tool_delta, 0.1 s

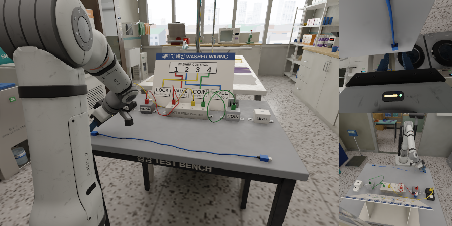R -305 332 655, -68 70 22, -30 0 -95, 36. Camera 373, -1 40 92, 100 3 0

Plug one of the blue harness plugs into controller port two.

R514500514500500500500
